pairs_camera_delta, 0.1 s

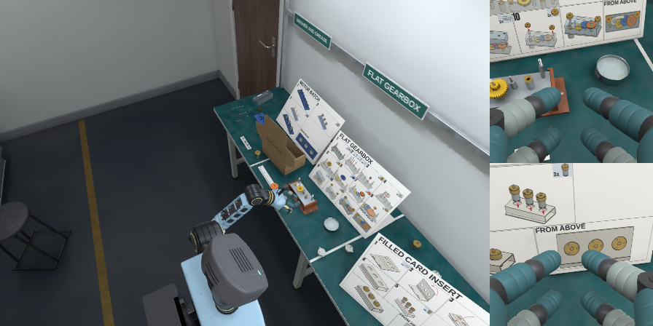R 494 583 921, 68 2 73, 57 60 -56, 15, tips 19 -15 131, 19 16 132, -19 15 131, -19 -15 131. L 215 173 1288, 81 20 56, 25 73 -64, 16, tips 19 16 131, 19 -16 131, -19 -16 131, -19 16 131. Base. Camera 1259, -4 -64 -76

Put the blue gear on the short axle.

R: position x=+7 y=+8 z=+0 rotation rx=+0.4 ry=-0.4 rz=+0.3 grip=-1 middle middle_x=+0 middle_y=-1 middle_z=+0 ring ring_x=+0 ring_y=+0 ring_z=+0 | L: position x=+7 y=+4 z=-5 rotation rx=+0.4 ry=-0.4 rz=+0.3 grip=-1 index index_x=+0 index_y=+1 index_z=+0 middle middle_x=+0 middle_y=+0 middle_z=+0 ring ring_x=+0 ring_y=+0 ring_z=+0 | base forward=+15 left=-32 turn_left=+0.0
